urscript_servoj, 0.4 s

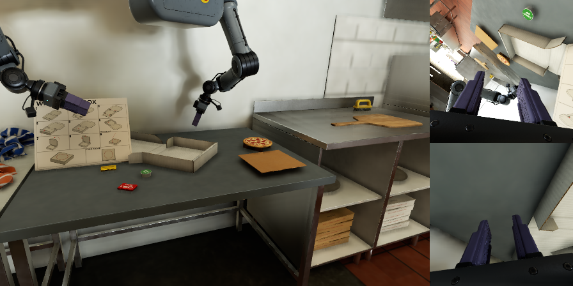R joints -36 -3 26 109 -56 -50 -13, 219 -271 114, 27 26 -93, -68 73 0, 34. L joints -35 82 -18 107 -61 39 12, 102 326 278, -36 -81 -46, 86 -10 -50, 50. Torso joints 681. Base. Camera -864 629 461, 68 -66 -31, -69 -72 2
servoj([-0.6263, -0.0538, 0.4513, 1.9051, -0.9824, -0.8669, -0.2321]) # right
rq_move(163) # right
servoj([-0.6033, 1.4241, -0.3095, 1.8644, -1.0567, 0.6870, 0.2107]) # left
rq_move(120) # left
set_torso([0.681])
set_base([0.000, 0.000, 0.0000])

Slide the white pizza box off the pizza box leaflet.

servoj([-0.6040, 1.4239, -0.3090, 1.8651, -1.0554, 0.6866, 0.2117]) # left
set_base([-0.002, 0.001, -0.2021])
